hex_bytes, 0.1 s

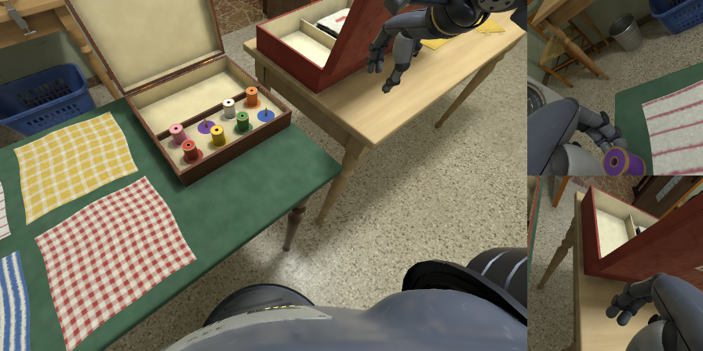R 226 291 408, 0 100 0, -12 0 99, 44, tips 15 17 124, 24 76 125, 6 76 125, -10 40 66, -22 39 60. L -849 464 124, 0 100 0, 86 0 -50, 23, tips 15 -27 124, 23 -65 125, 6 -66 125, -10 -41 61, -21 -40 55. Base. Head -12 58. Camera 1304, 0 85 53, 100 0 0

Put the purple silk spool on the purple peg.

8008008008008008008B78008008008008008008008008008008008008008008008007FF7EA800800800E8B8008008008008008008008008008018007F47F98027EB800800800800800
